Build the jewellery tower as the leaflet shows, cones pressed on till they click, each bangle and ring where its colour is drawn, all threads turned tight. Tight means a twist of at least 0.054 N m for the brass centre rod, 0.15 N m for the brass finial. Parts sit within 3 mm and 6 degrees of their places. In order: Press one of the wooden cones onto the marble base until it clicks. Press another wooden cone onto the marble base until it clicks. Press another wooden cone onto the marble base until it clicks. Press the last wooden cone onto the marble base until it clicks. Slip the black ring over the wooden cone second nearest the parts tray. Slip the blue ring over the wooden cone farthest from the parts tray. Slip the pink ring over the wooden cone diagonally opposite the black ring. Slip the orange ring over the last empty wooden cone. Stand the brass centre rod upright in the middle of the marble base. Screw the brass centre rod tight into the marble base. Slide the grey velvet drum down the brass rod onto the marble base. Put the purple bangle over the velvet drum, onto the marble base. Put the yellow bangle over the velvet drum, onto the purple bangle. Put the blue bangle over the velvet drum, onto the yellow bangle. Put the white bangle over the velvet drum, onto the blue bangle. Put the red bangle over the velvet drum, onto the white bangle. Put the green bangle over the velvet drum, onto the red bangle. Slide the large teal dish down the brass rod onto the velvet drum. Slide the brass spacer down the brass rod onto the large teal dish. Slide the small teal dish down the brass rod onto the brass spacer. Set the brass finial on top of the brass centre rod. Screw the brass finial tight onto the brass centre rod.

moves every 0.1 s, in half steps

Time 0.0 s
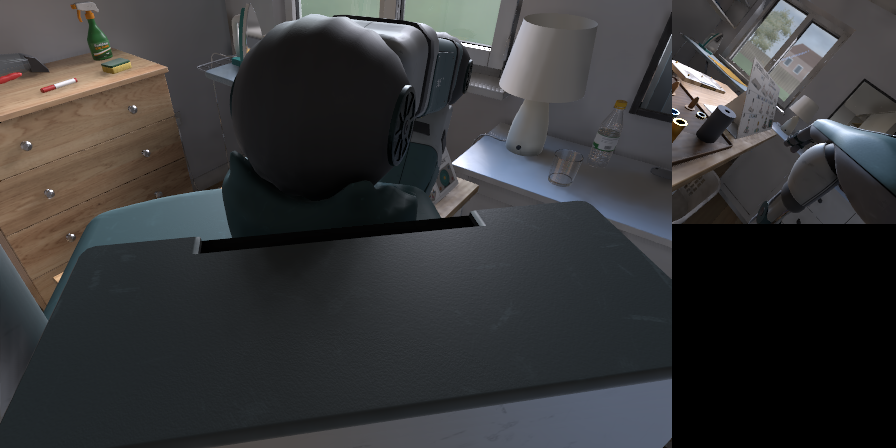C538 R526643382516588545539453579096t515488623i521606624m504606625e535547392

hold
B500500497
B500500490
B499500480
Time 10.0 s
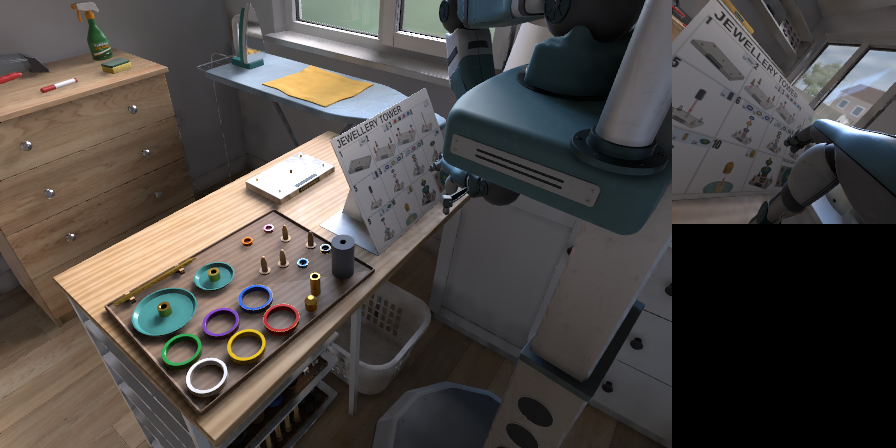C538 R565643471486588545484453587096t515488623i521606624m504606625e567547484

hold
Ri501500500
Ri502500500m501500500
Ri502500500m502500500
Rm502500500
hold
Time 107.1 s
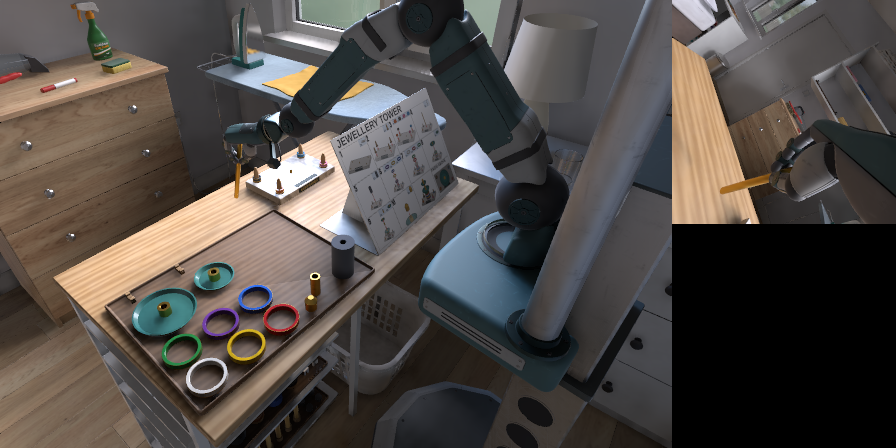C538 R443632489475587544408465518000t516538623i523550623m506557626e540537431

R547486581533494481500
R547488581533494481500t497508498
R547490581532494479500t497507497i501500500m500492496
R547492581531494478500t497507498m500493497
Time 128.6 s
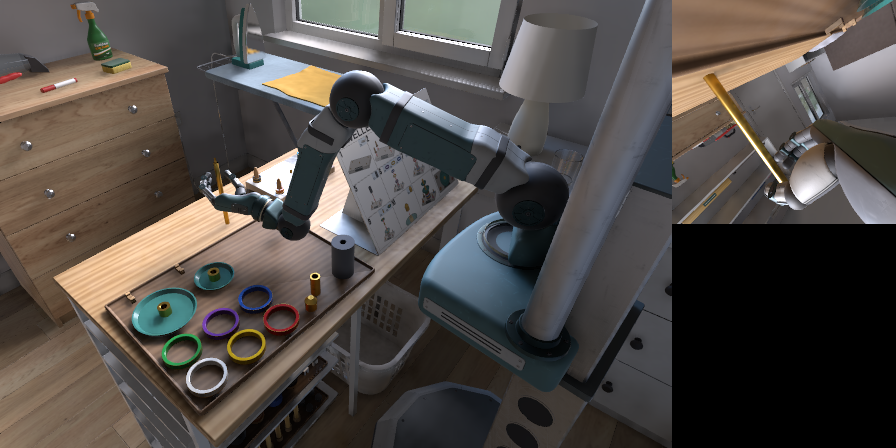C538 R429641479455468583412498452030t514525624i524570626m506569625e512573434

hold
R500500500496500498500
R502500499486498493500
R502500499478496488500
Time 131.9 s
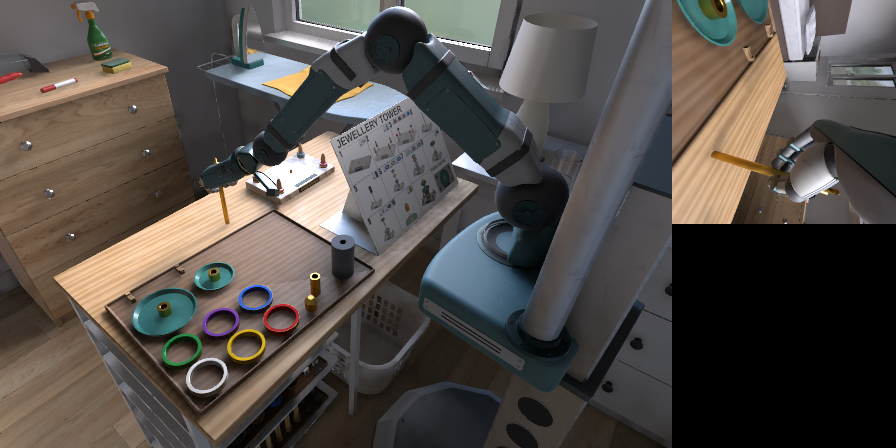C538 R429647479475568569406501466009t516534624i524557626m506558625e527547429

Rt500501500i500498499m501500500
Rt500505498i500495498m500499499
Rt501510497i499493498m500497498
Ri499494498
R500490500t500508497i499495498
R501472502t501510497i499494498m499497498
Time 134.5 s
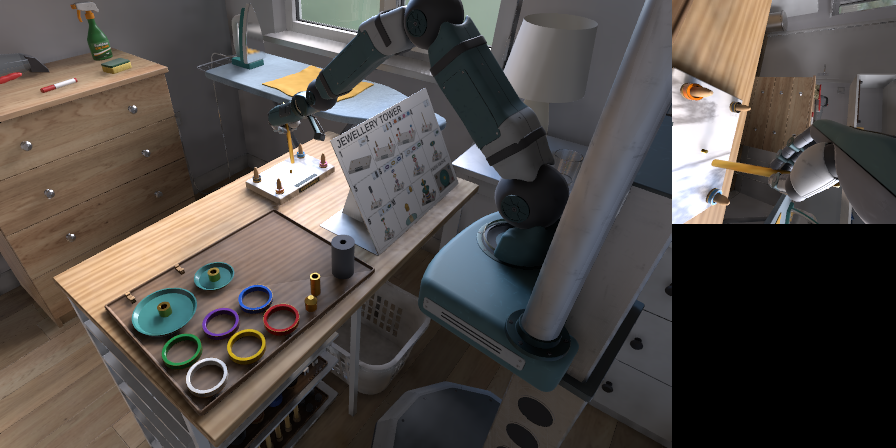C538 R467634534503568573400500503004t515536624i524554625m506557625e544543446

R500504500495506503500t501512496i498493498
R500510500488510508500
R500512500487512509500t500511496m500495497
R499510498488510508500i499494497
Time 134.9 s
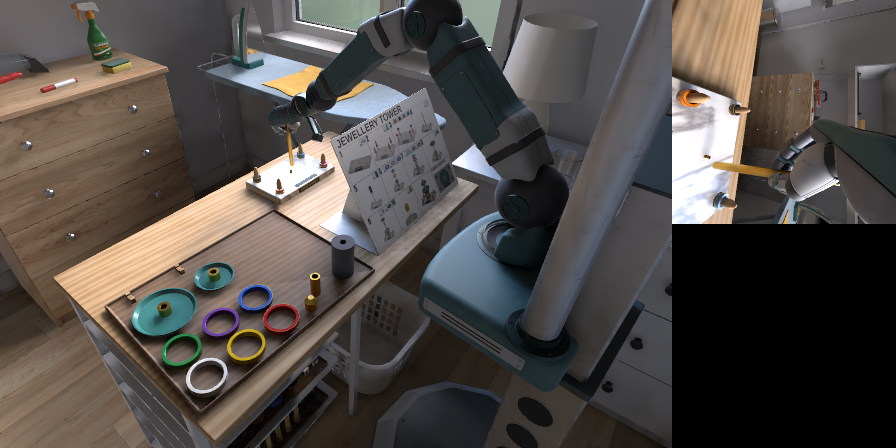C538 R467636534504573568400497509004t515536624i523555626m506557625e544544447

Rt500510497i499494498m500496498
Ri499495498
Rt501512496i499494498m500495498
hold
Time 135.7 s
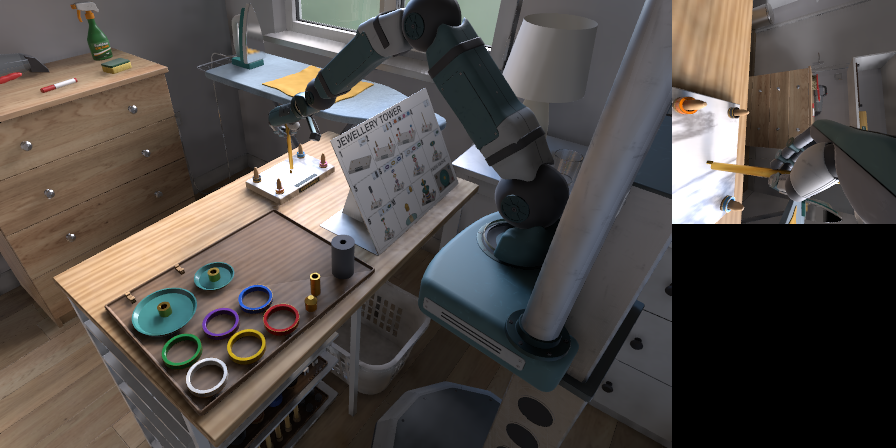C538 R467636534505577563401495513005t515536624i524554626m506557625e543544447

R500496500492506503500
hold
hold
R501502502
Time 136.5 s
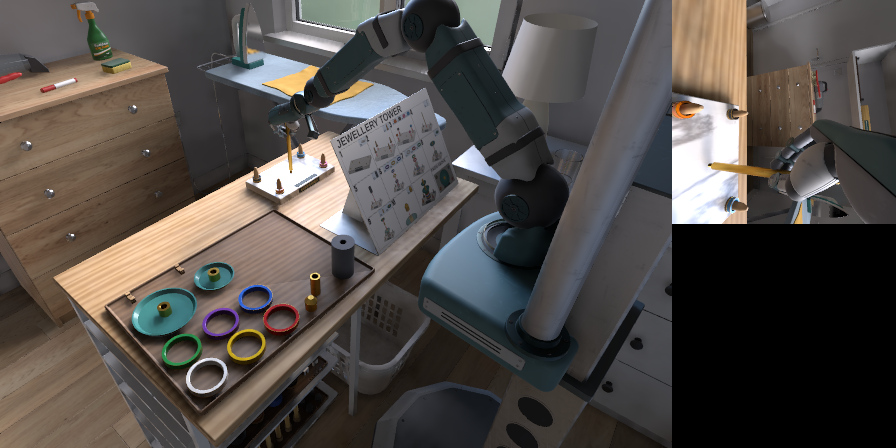C538 R467637534506579561401495516005t515536624i524554625m506557625e543545448

hold
R498500501m499496498
hold
R498502501
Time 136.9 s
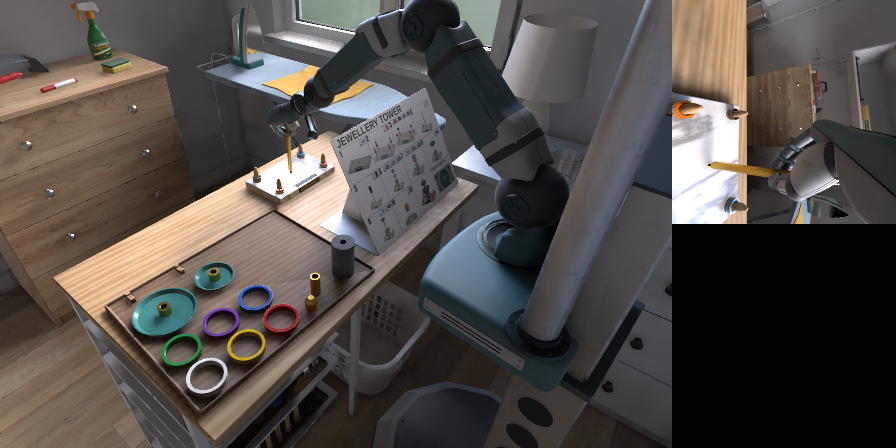C538 R467637534506579560401495516005t516536624i524554625m506557625e543545448

R501502502
R501504502t501511497i498494498m500494498
R502504499t501512496m500494497
hold
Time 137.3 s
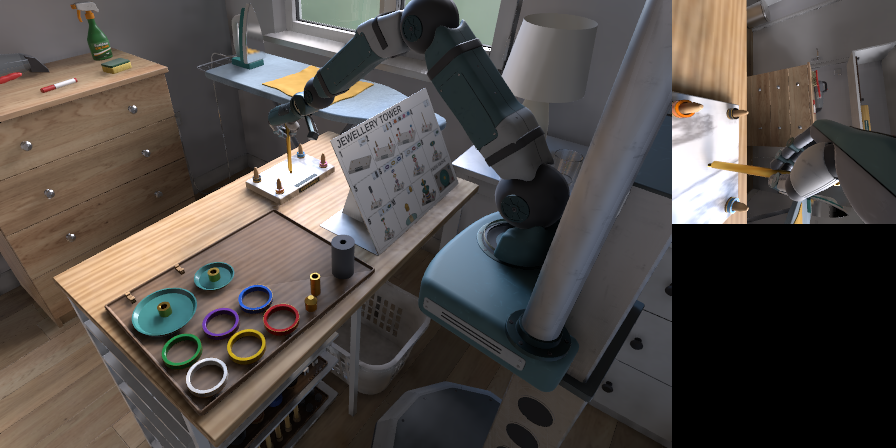C538 R467637535506579561401495516004t515536624i524554625m506557625e543545448

R500504500t501511497
hold
hold
R503498501t501510497m500495498
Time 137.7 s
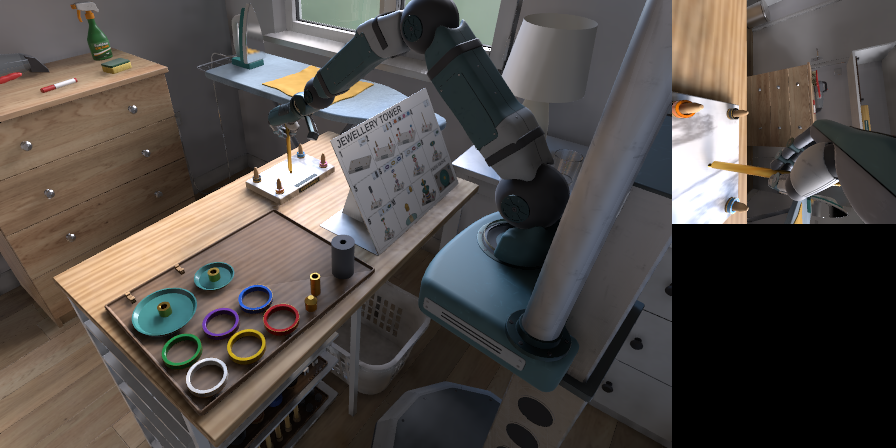C538 R467637535506579561401495516004t515536624i524554625m506557625e543545448

R503496501t501509497i499495498
R501494502m500496498
Rt501508497
Rt501508498i499496499
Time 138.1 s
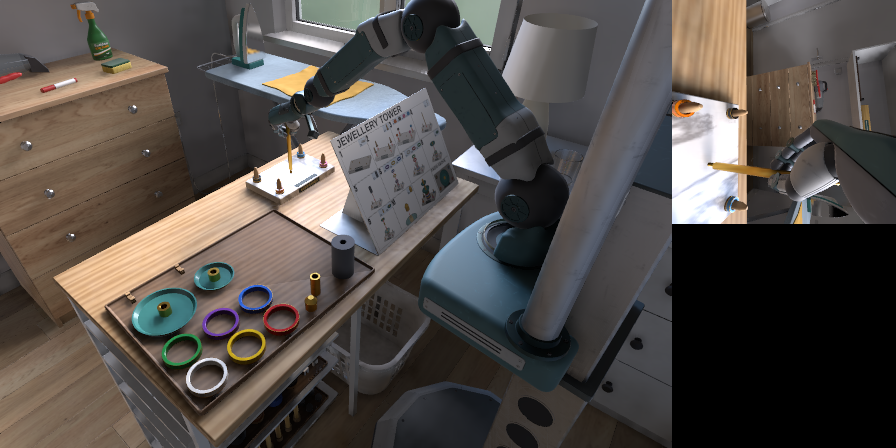C538 R467637535506579561401495516005t515535624i524554625m507557625e543545448

hold
Rt501511497i499494498m500495498
R502500496t500510497
Rt500508497i499495498m500496498
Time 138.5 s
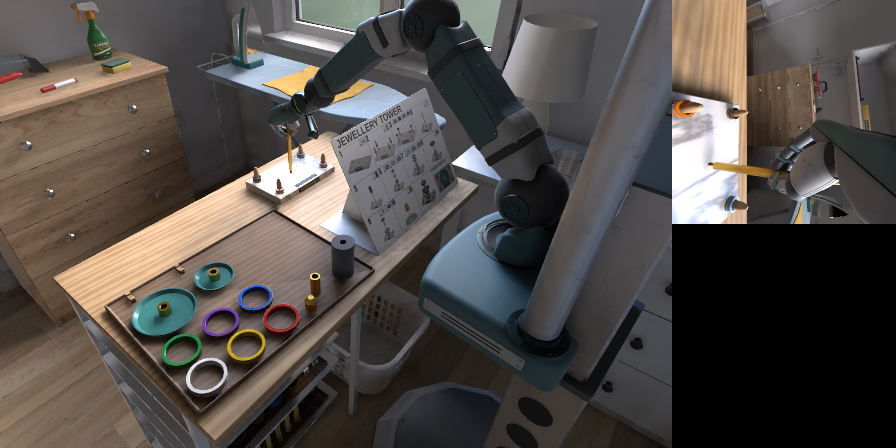C538 R467637534506579561401495516005t516535624i524554626m507557625e543545448

R502500496t500507498i498496499m499497499
Rt500506498i499497499
hold
hold
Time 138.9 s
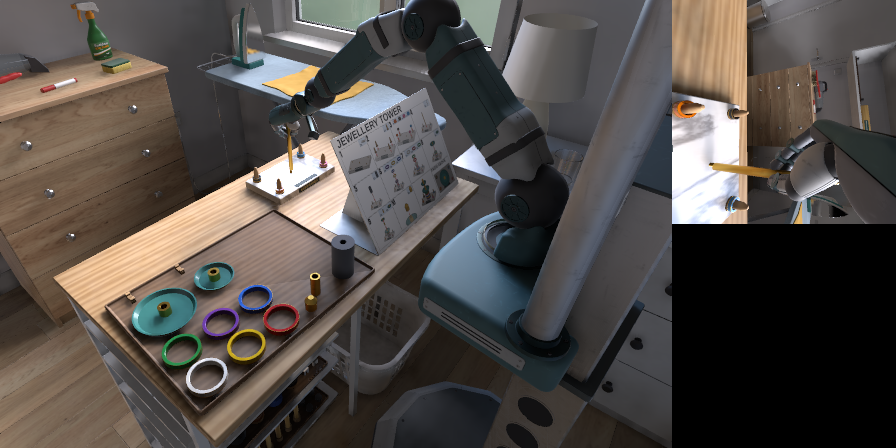C538 R467637534506579561401495516005t516535624i524554626m506557625e543545448

Rt500505499i499497499
Rt500506499
hold
hold
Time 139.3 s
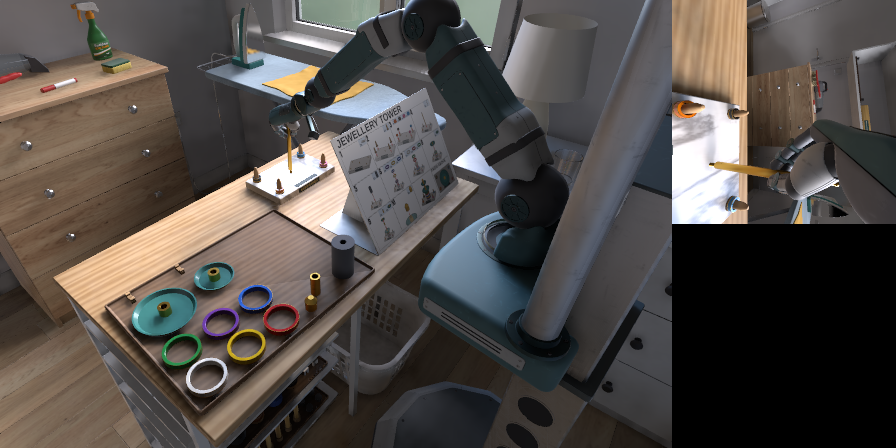C538 R467637534506579561401495516005t516535625i524554626m506557625e543545448

Rt500504498i499498499m500499499
Rt500503499
hold
Rt500505499
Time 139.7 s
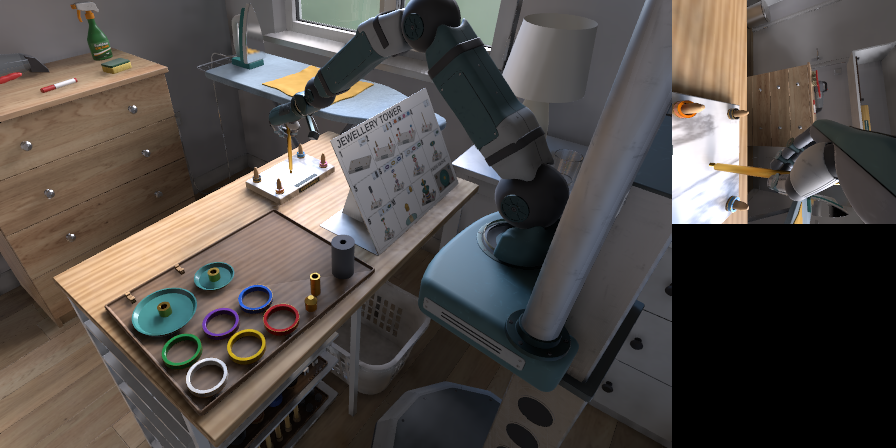C538 R467637534506579561401495516006t516534625i524554626m506557625e543545448

R497498502t500509498i499496499m500496499
R492496505499500498500t500509497
R488496508i499495498
R485496510499500498500t500506498
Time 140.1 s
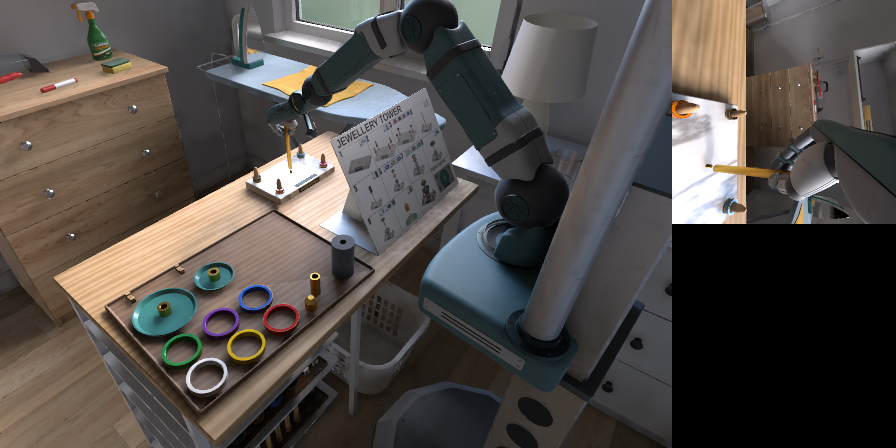C538 R466637535506580560401496516005t516536624i524554626m506557626e543546448

R485500507499498498500t500505499i500497499m500497499
R487504506t500505499
R493510504
R497512502500500500500
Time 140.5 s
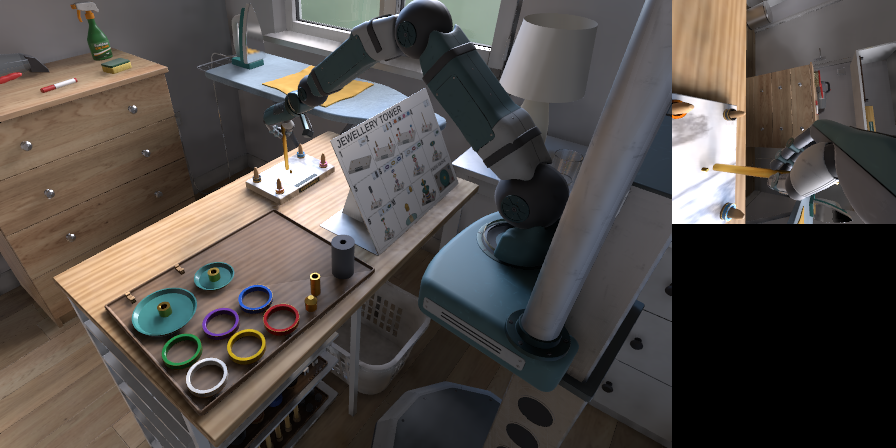C538 R463638537506580560401497515005t516535625i524554626m507557626e541548450

R500512500t500504499m500498499
R500510500t500503499i499498499
R502508499
Rt500502499m500499499
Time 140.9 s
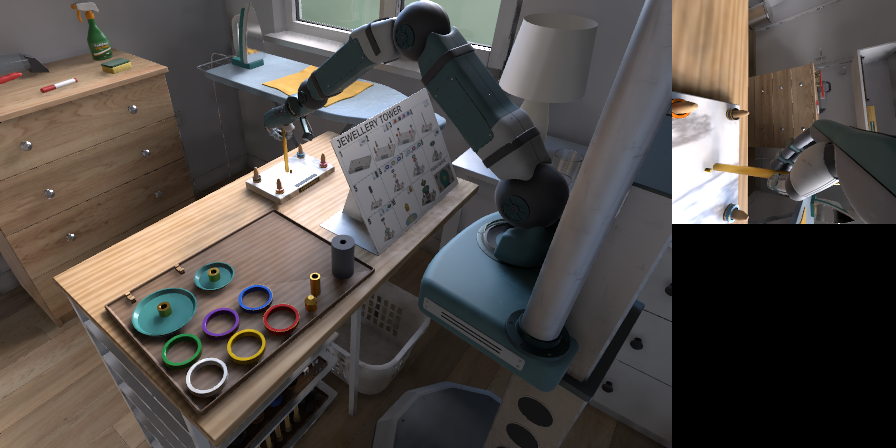C538 R463640537506580560401497515006t515534625i524554625m507557625e540549450

Ri500499500
Rt500505499m500498499
Rt500508498i499497499m500497499
R500502500t500504499i500499499m500498499
Rt500499500i500500499m499500500
Rt500497500i500502500m500502500
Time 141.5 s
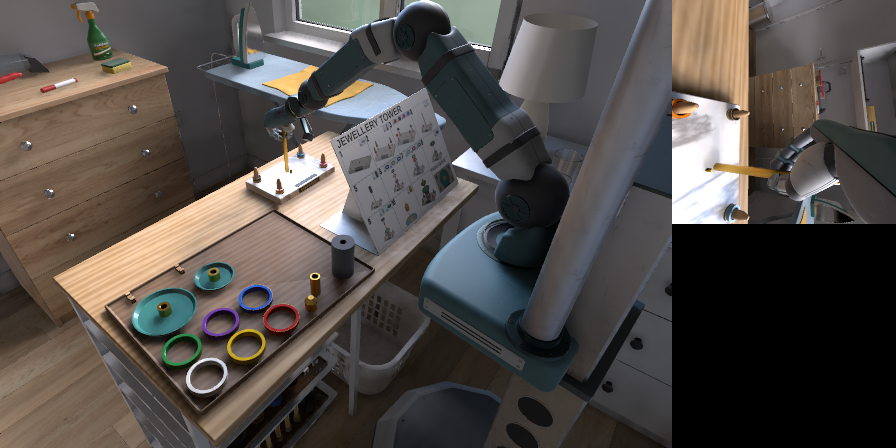C538 R463640536506580560401497515006t515534625i524554625m507557625e540549450

Rt500495500i500505500m500505500
Rt500489500i500514501m500511500
Rt500492500i500512500
Rt500496500m500506500
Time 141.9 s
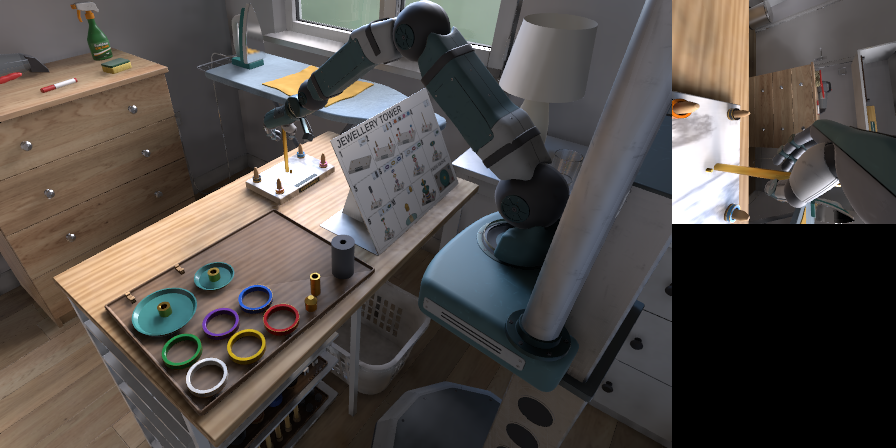C538 R463641536506580560401497515026t515525625i524565626m506567625e540549450

hold
hold
hold
R500492500504498500500
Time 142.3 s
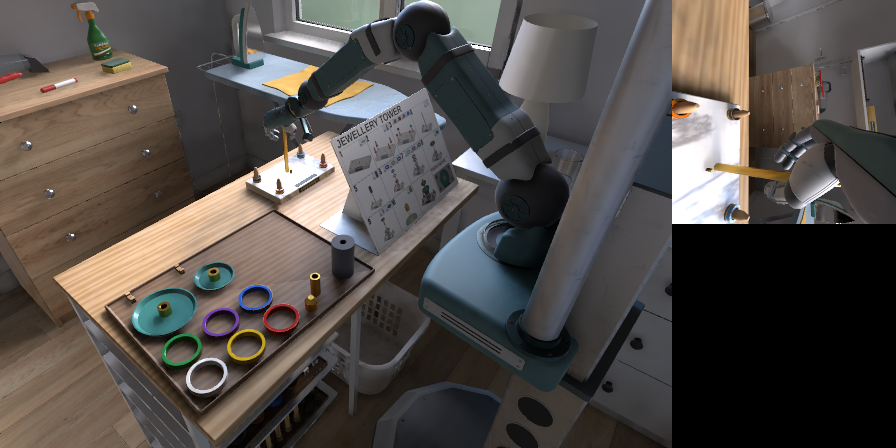C538 R463640536506580560401497515028t515525625i524568625m507568625e540549450

R502480499512492500500
R502472496521488499500
R502470496525486498500
R502472499525486498500
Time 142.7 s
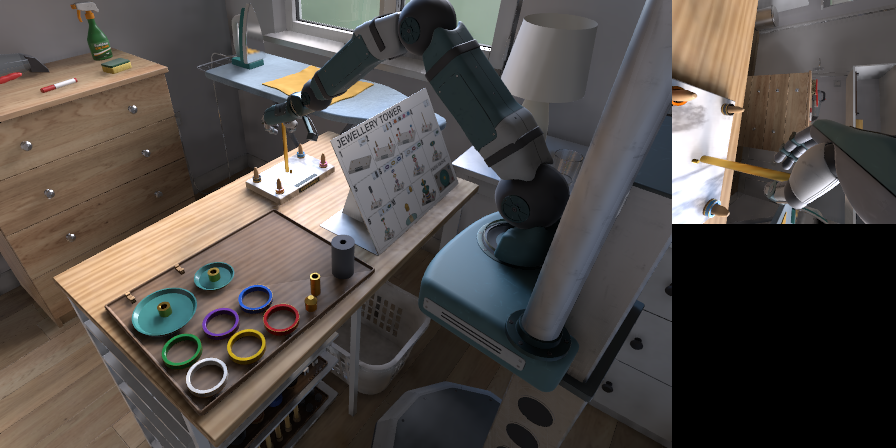C538 R464635536502570571400496506028t515525625i524568625m507568625e542546448

R503476501525488498500
R504480500527488497500
R503484498527488497500
R503490498527490497500
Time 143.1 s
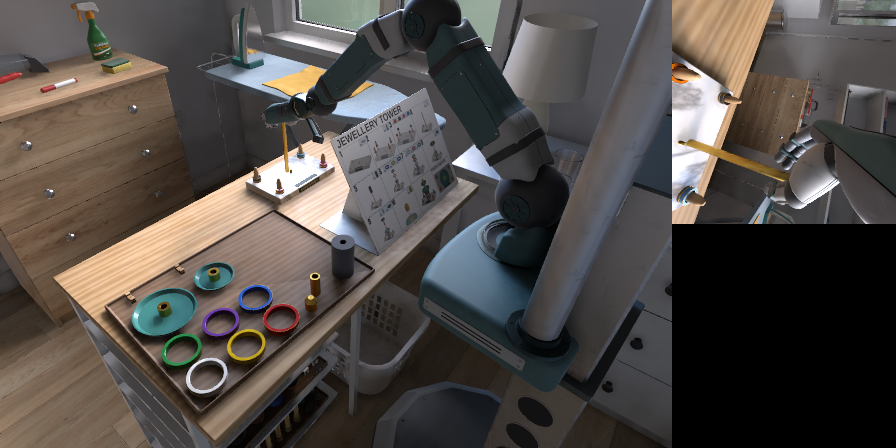C538 R464630536496556583400497497028t515525625i524568625m507568625e543544447

R503494501528490496500
R503496501525492498500
R501500502518494498500
R501500502511496498500
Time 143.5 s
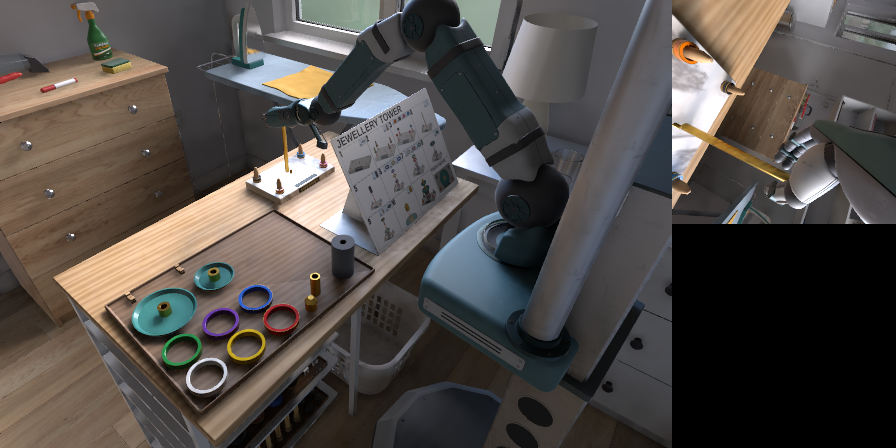C538 R464629537492542590400500492028t515525625i524568625m507568625e543544447

hold
R502500499
hold
hold
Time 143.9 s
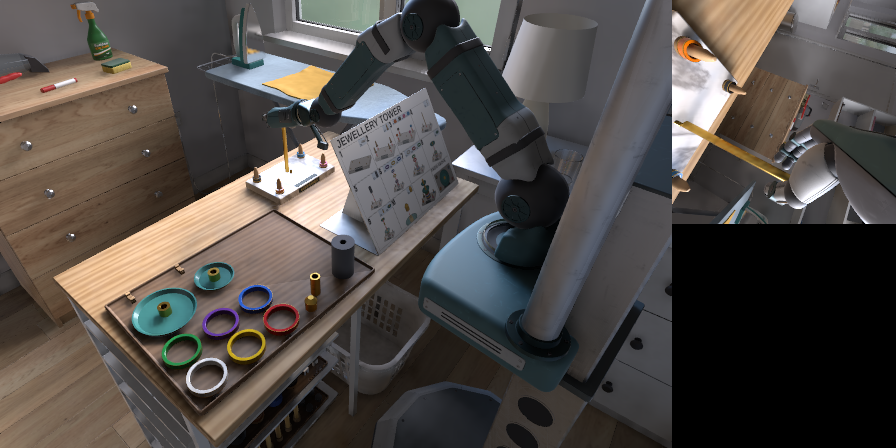C538 R464629537492541591400500491028t515525625i524568625m507568625e543544447

Rt500512500i500489500m500488500
Rt500506499i500498500m500498499
Rt500505500i500497500m500496500
Rt500505500i500494500m500495500
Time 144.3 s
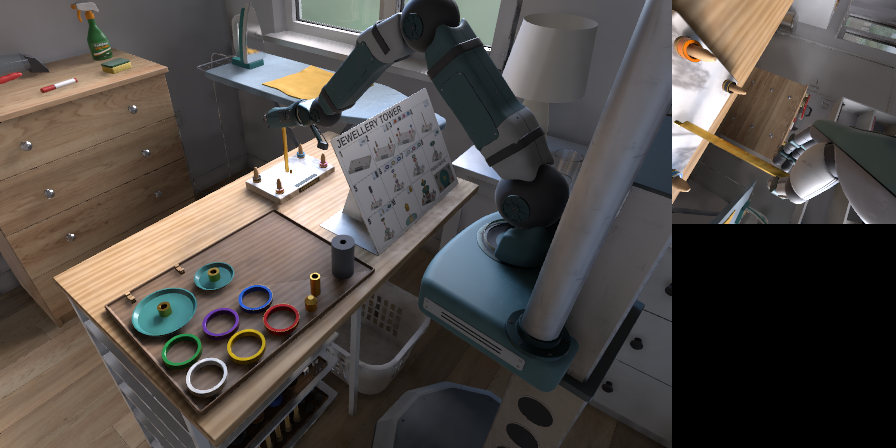C538 R464629537492541591400500491016t515532624i524563625m507563625e543544447

Rt500503500i500495500m500496500
Rt500504500i500494500m500495500
Rt501508497i499496498m500497498
Rt501516494i498493497m499493497
R500494500t502519493i498492497m499492496
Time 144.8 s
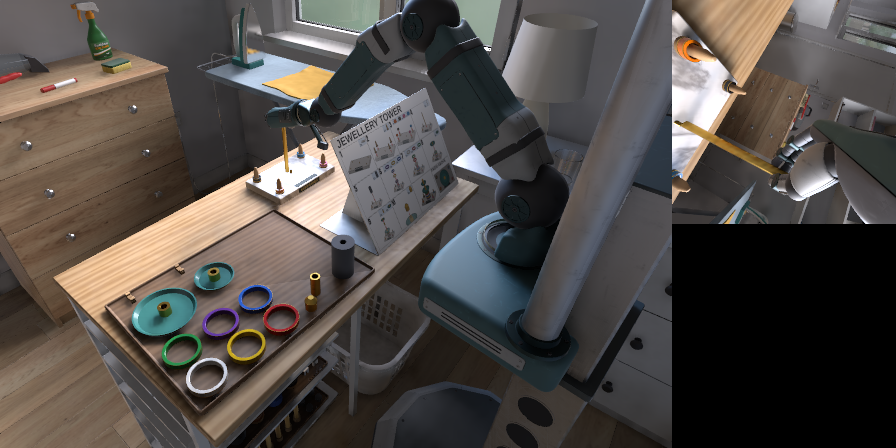C538 R464629537492541591400500491007t515536624i524558625m507558625e543544447

R500480500i498491496
R503472498501500502500t502518493i498490496m499492496
R511478491
R516490487
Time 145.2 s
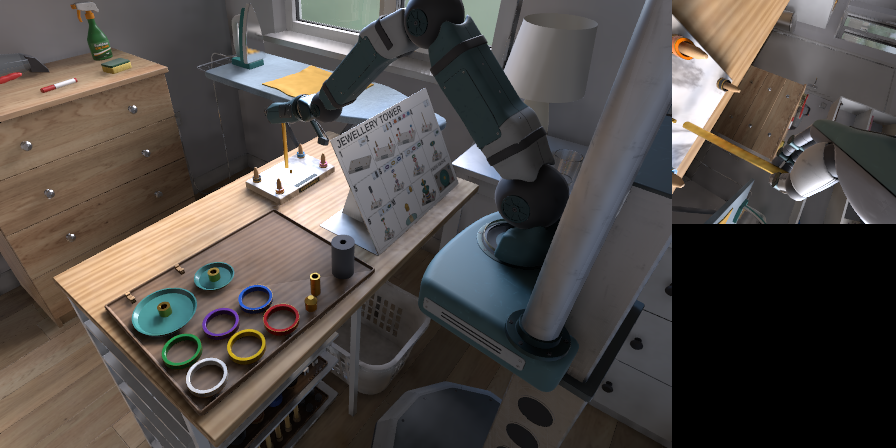C538 R465625536492541591400500491006t515537624i524558625m506558625e544542445

R517496486
R512498490
hold
hold
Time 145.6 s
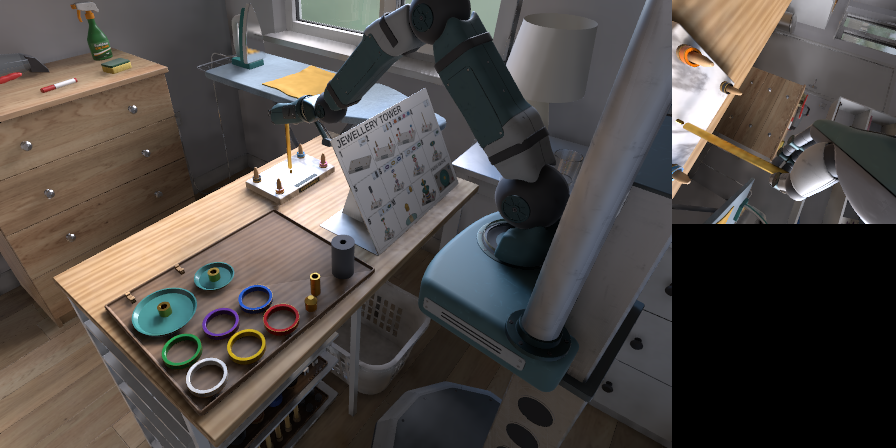C538 R467625534492541591400500491006t515537624i524558625m505558625e546540444

hold
hold
hold
R503498501
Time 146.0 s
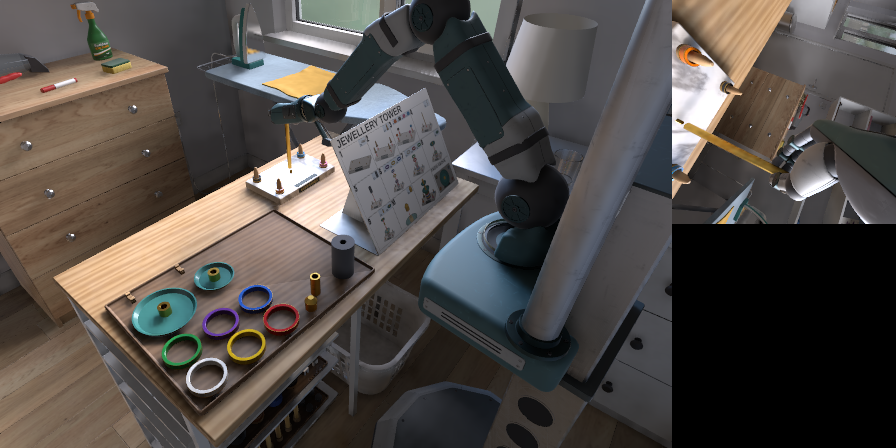C538 R467625534492541591400500492006t515537624i524558625m505558625e546540444

hold
R503498501500500500500
Rt501518493m500492496
hold
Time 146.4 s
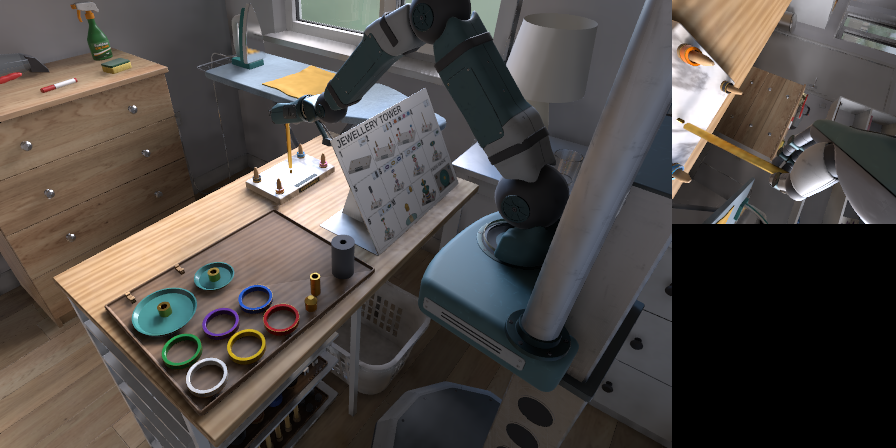C538 R468625534492541591400500492006t515537624i524558625m506558625e546540444

hold
R500500500497500499500
R498502501494500499500
R498502501494500499500
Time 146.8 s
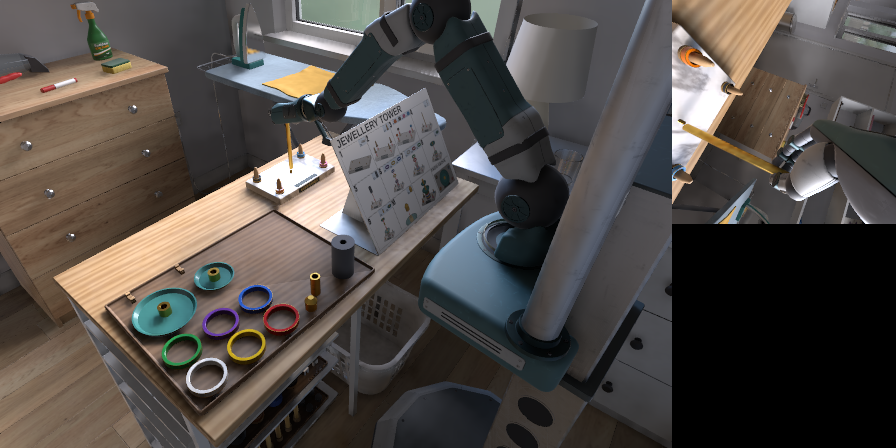C538 R468625534493543590400500492006t515537624i524558625m506558625e546540444

R500502500496500498500
R502502499497500499500
hold
hold
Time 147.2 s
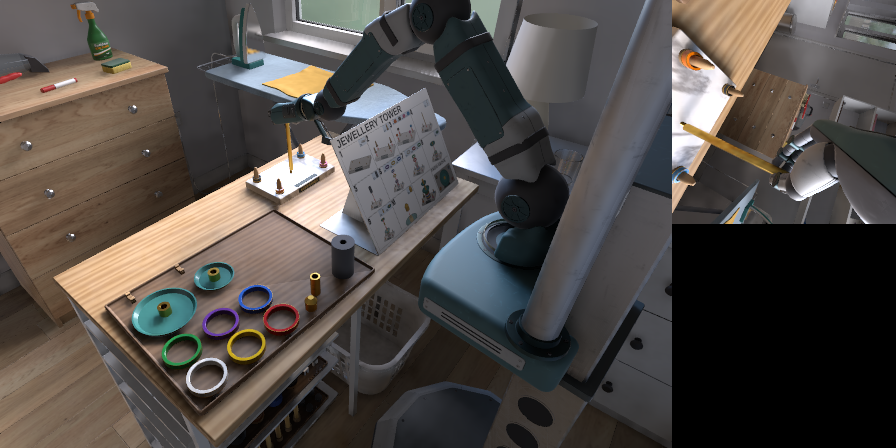C538 R468626534494544589400501492006t515537624i524558625m506558624e546540444

hold
R499500498
R496500498
hold
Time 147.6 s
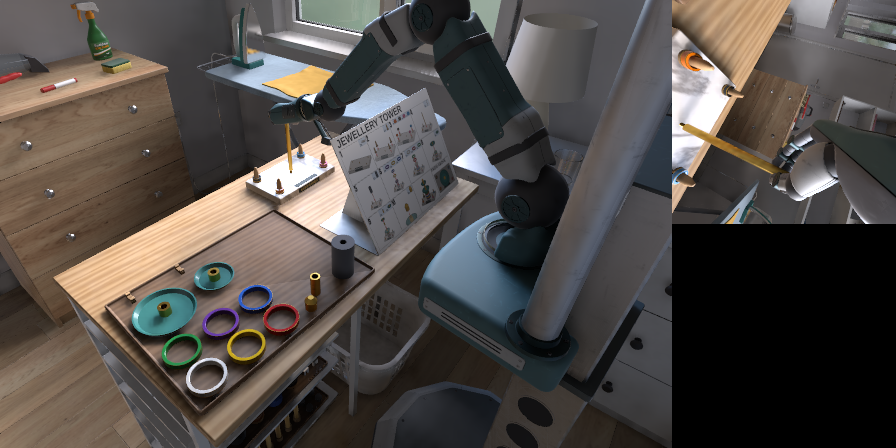C538 R467626534493544589400501492006t515537624i524558625m506558624e546540444

R500502500
R502504499
R502506499
hold
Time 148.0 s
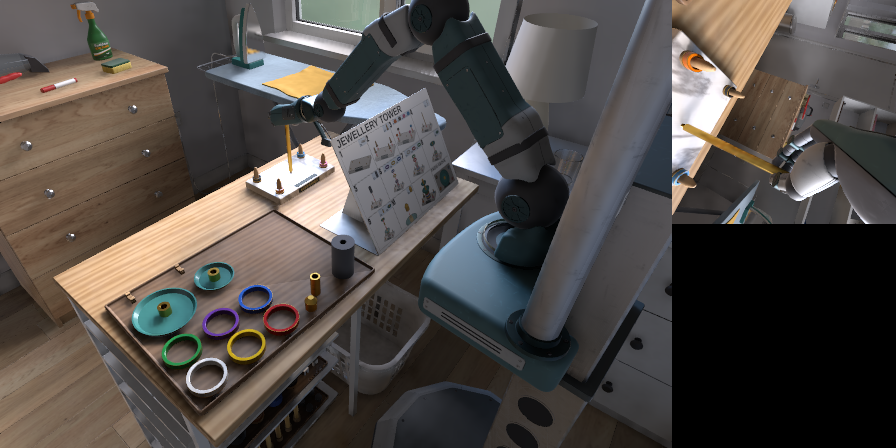C538 R467627534493544589400501492006t515537624i524558625m506558624e545541444

hold
Rt500517493
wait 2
R500502500
R501504502
